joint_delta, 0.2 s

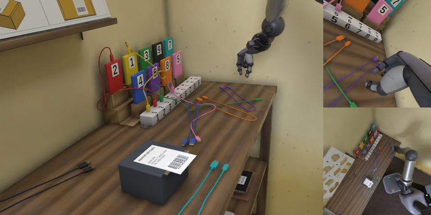R joints 23 132 62 110 -46 24 25, -4 -596 104, 7 -2 -100, 11 -99 2, 10, tips 13 23 104, 13 55 105, 6 36 63, -8 34 56. Torso joints 827. Base. Camera 604 296 419, -28 -88 -38, -94 33 -8

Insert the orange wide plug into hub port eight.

R479484518487451505444499t500500500i500500500m500500500r500500500 B500500500
